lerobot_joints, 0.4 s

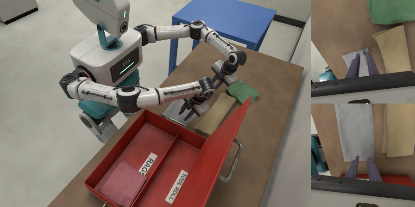R joints 105 -2 -105 54 126 -95 -21, 471 27 67, -28 4 -96, 92 -26 -28, 28. L joints 100 36 -96 66 105 -109 -74, 501 280 66, -30 4 -95, 92 -27 -30, 22. Torso joints 285. Base. Camera 715 -578 904, -37 53 -76, 82 57 1
{"right_j1.pos": 105.4, "right_j2.pos": -1.8, "right_j3.pos": -105.4, "right_j4.pos": 54.4, "right_j5.pos": 126.0, "right_j6.pos": -94.5, "right_j7.pos": -21.1, "right_grip.pos": 22, "left_j1.pos": 100.3, "left_j2.pos": 35.5, "left_j3.pos": -96.4, "left_j4.pos": 66.4, "left_j5.pos": 104.9, "left_j6.pos": -108.9, "left_j7.pos": -73.8, "left_grip.pos": 17, "t1.pos": 285.3, "forward.pos": 0.0, "left.pos": 0.0, "turn_left.pos": 0.0}

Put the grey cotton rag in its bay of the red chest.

{"right_j1.pos": 112.0, "right_j2.pos": -0.3, "right_j3.pos": -105.1, "right_j4.pos": 69.7, "right_j5.pos": 125.5, "right_j6.pos": -85.9, "right_j7.pos": 5.4, "right_grip.pos": 28, "left_j1.pos": 101.6, "left_j2.pos": 36.7, "left_j3.pos": -93.1, "left_j4.pos": 74.0, "left_j5.pos": 103.2, "left_j6.pos": -106.8, "left_j7.pos": -83.2, "left_grip.pos": 28, "t1.pos": 285.4, "forward.pos": 0.0, "left.pos": 0.0, "turn_left.pos": 0.0}
